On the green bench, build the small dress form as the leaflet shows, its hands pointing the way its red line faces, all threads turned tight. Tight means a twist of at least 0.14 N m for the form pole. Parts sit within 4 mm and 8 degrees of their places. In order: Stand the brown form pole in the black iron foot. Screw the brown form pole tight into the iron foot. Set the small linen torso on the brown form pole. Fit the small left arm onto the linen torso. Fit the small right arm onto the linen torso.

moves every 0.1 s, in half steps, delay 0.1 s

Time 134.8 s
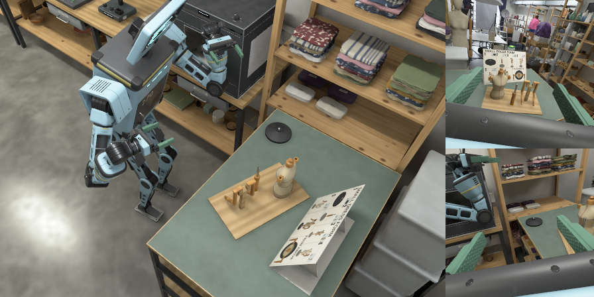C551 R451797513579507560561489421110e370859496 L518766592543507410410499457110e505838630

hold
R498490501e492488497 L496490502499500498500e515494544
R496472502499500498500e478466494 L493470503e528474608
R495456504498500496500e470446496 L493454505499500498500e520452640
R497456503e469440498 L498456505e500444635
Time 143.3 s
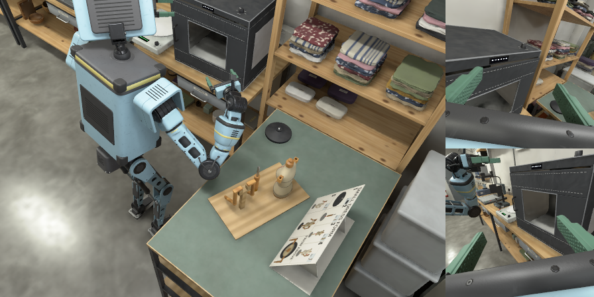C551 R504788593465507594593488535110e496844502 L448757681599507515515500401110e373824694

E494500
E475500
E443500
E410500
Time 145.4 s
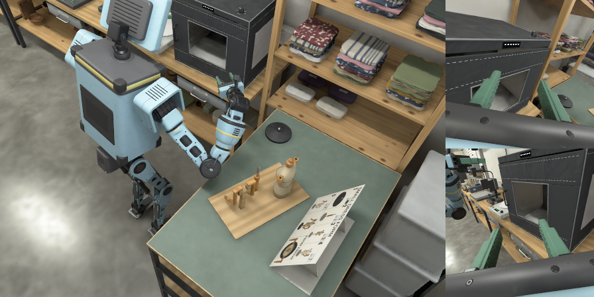C551 R511798603470511595595491531050e496845504 L443771688598511517517499402051e363833691

R545572569488510501460 L468592546498494508460e428558448
R546572570488512501472 L468596549497494509470e432554443
R547570569489512502500 L469594550497494509500
R546568570489512502500e508508550 L470590552498494508500
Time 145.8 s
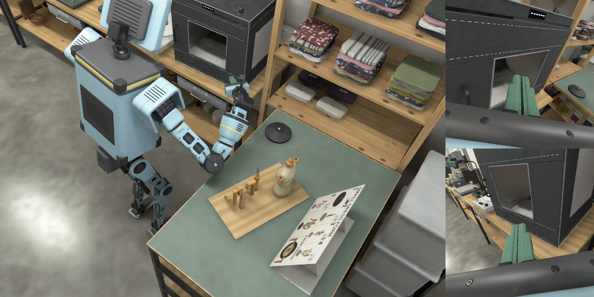C551 R521814619477518596597494525000e498846511 L437791699596518521522499402000e346846680

R547566572488512501500e510508556 L471592554498494508500
R547566572488512501500e511504558 L473592552498494508500
R550566573488512501500e510502561 L474592554497494509500
R550562573489512502500e508498565 L474590557497494509500
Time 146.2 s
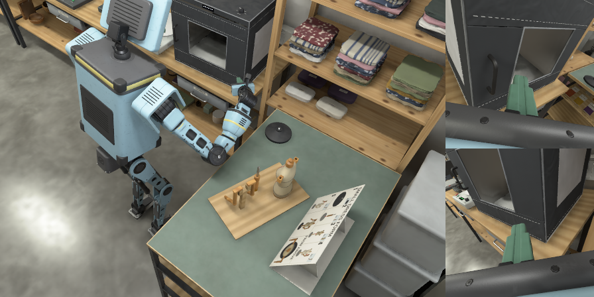C551 R532828634484526595598497517000e501848523 L431811710594524525526500403000e334852669

R546560570489510502500e508496565 L475592559497494509500
R541552564491510501500e507494560 L476590557498494508500
R533540548491508501500e504494548 L478588556497494507500
R520524530496506501500 L479576551497496507500
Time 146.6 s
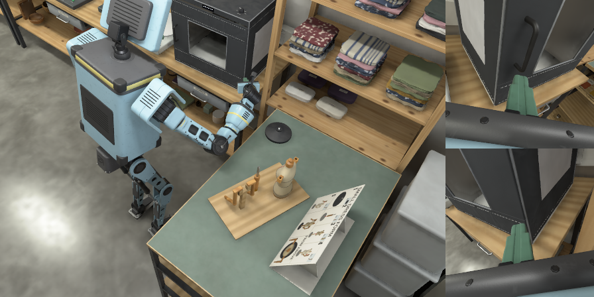C551 R542840649490533594599500510000e503847536 L426831723591531528530500405000e328854663

R510512515497504499500 L484558537499496506500
L491536523501496504500
L496518512
hold
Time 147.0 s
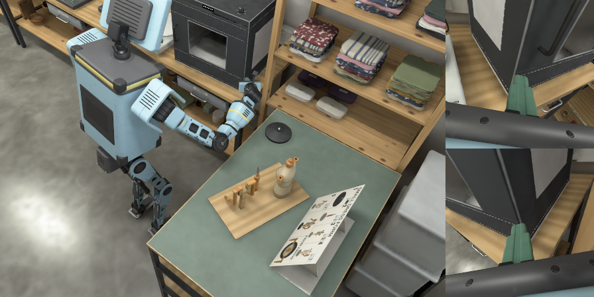C551 R544842652492534594600500508000e503846541 L423842731589534530532500405000e326854662

R502500499
hold
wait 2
R506500513 L507498510
R511500526 L514498520
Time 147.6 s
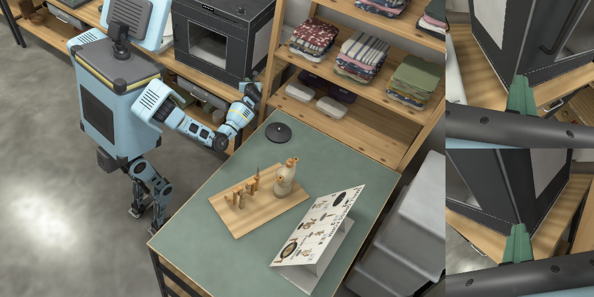C551 R544842651492534594600500508000e503846541 L423843731589534531532500405000e326854662

R517500542 L523500533500502500500
R522502553500502500500 L530502540
R522500557 L532500546
R517500554500502500500 L533500545e543490534
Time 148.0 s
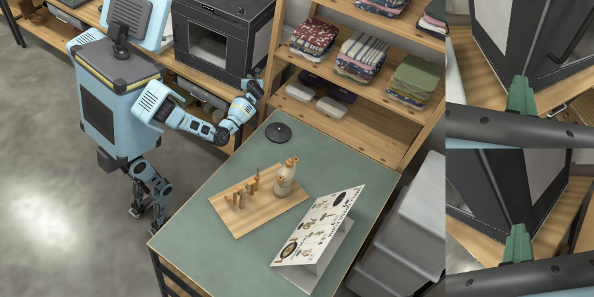C551 R548842660493534594600500508000e505843549 L428842737589534530531500405000e332853667

R508500543 L533500538500502500500e544492528
R495500532 L532500529
R489500522 L529498514
R487500513 L526498502
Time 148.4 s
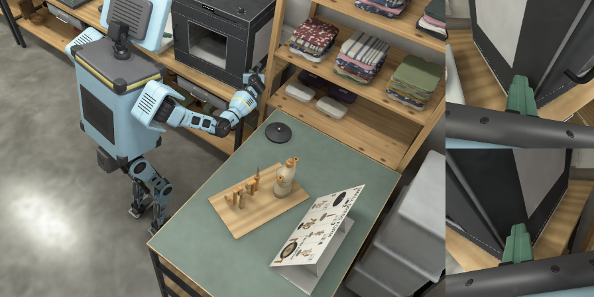C551 R550843670493534594600500507000e505839559 L435843746590534528530500405000e341851674

R488500508 L518500495
R491500504 L513500494
R493500505 L510500493
R493500505 L508500494
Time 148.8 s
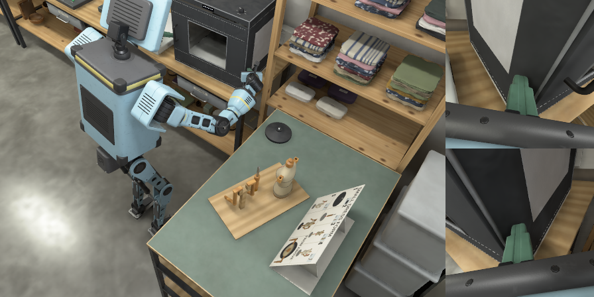C551 R548842672494534594600500507000e505839560 L440842745590534529530500405000e344851674

L505500497
L503500498
hold
R493500505
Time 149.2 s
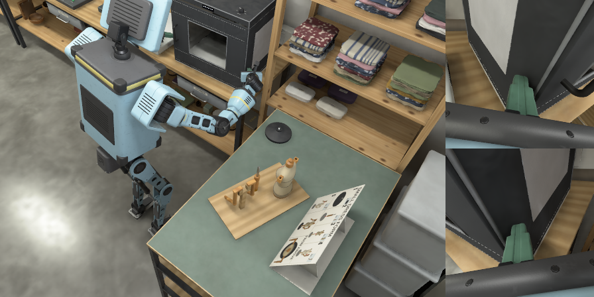C551 R548842672494534594600500506000e505839560 L441842744589534529531500405000e344851674

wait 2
R492500506 L503500498
R490500507 L505500497
L509500496
L513500494
R492500506 L514500493
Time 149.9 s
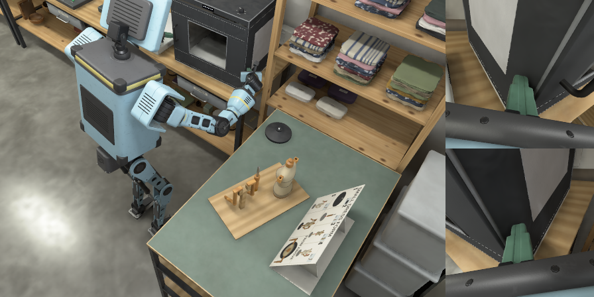C551 R547842672495534594600500506000e505839560 L441842744589534529531500405000e345851674

L514500493
hold
L513502494
hold
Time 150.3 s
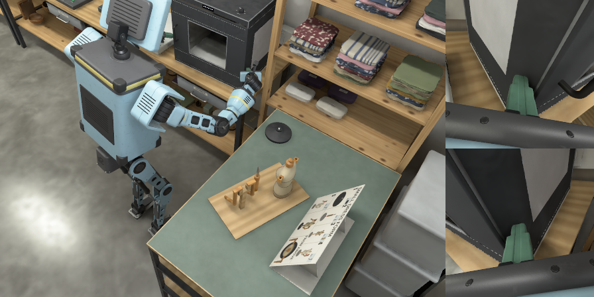C551 R546842672494534594600500506000e504840560 L442842743589534530531500405000e345851674

hold
R497502502 L510502493
R496502498 L508502490
R494502495 L504502485
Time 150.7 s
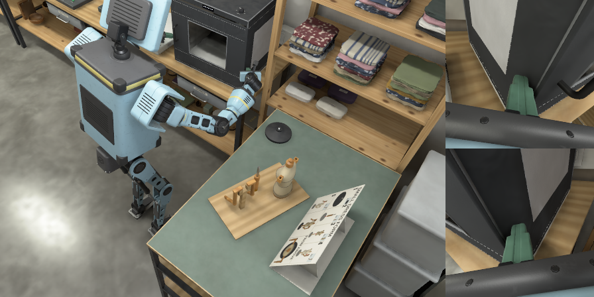C551 R546842672494534594600500506000e504840560 L442842743589534530532500405000e345852674

R490500490 L502502482
R487500487 L501502477
R485500489 L501500480
R487500492
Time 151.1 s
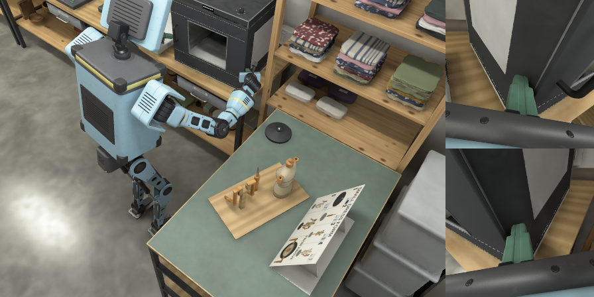C551 R545843671495534594600500506000e504841558 L442842742589534531532500405000e344852672

R488500493
hold
hold
L502500492
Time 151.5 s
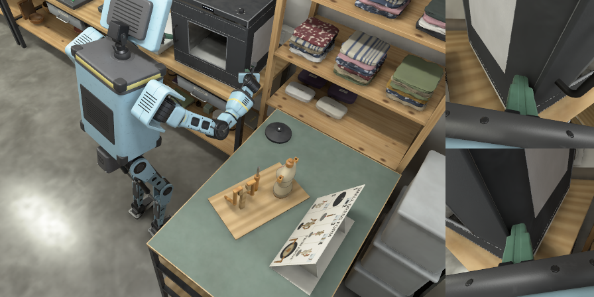C551 R544843670495534594600500506000e504842556 L442842741589534530532500405000e344853672

hold
R493498497 L500500493
R494498495 L499500491
R492498491 L498500489
R487500487 L495500486
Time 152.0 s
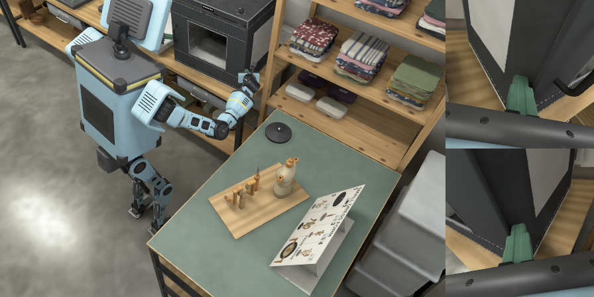C551 R544843670494534594600500506000e504842556 L442842740589534530532500405000e344853672

R483500485 L495500482
R479500483 L495500482
R479500483 L496500483
R483500485
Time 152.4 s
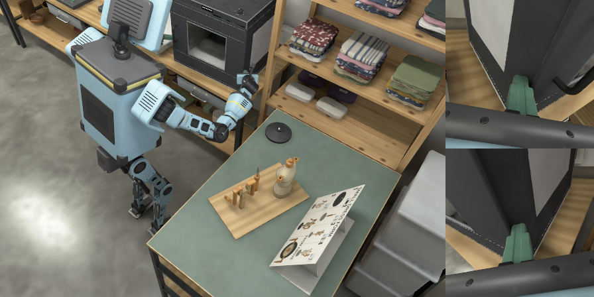C551 R542842667495534594600500506000e503844553 L440842739589534530532500405000e342853671

R486500490
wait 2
L504500492
hold
R489500495
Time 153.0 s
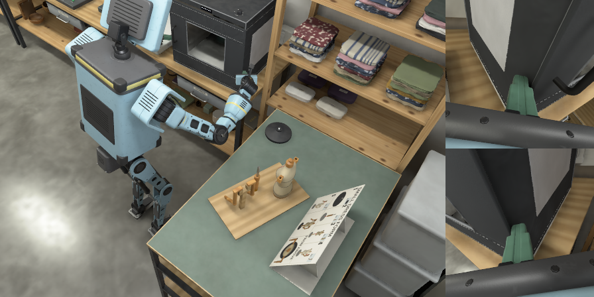C551 R541842666495534594600499505000e503845551 L440842738589534530532500405000e341853671

R488500493 L502500489
R486500490e493508497 L501500484
R484500487 L497500478
R481500484 L495500475
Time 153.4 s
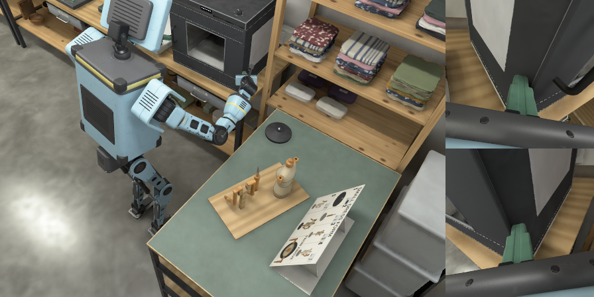C551 R540842665495534594600500505000e502845551 L439842738589534530532500405000e341853670

R480500482 L494500477
R479500483 L496500481
R481500484
R483500485
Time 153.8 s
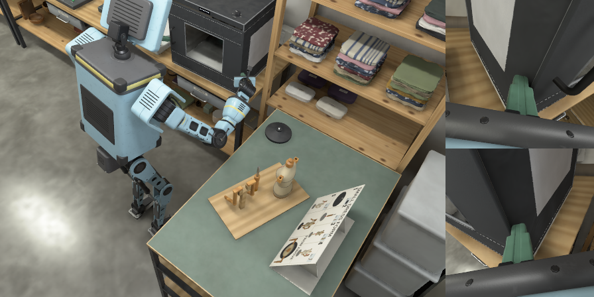C551 R538842661495534594600499506000e501847547 L437842735589534530532500405000e339854668

R484500487
R485500489
hold
hold
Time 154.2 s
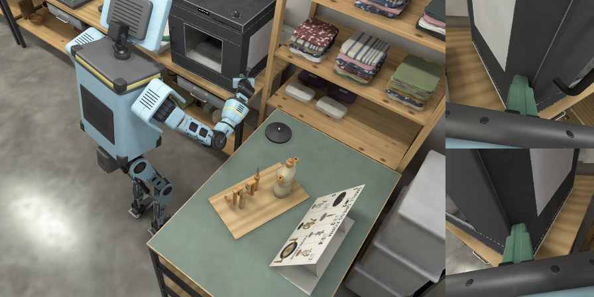C551 R536842659495534594600499505000e501848545 L437842735589534530532500405000e338854668

hold
R494500495 L504500495
R499500491 L499500498
R508500487 L492500506
R518498483 L482500510
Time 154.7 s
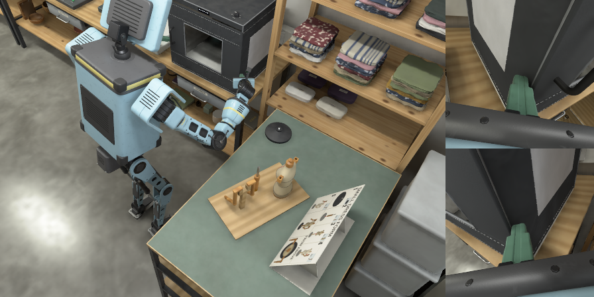C551 R537843658494534594600500506000e501848544 L437842735589534529531500405000e338854668

R522496480500500500500 L474498511
R517496476497502499500 L468496507499500503500
R504492463496506501500 L462490487497502507500e473494496
R490484451494510502500 L456482465495502511500
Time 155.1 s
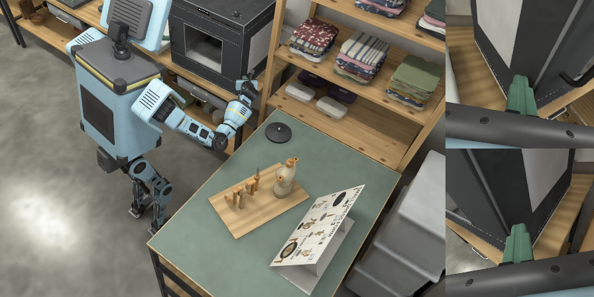C551 R540842653495535593600500505000e502847541 L431842737589535529530500405000e334853669

R474476438491514501500 L453478442495502513500
R462468431490514500500e490506436 L454472430497504517500
R459466429488516501500 L466470422495504518500
R460460431488516501500 L480468417494504519500
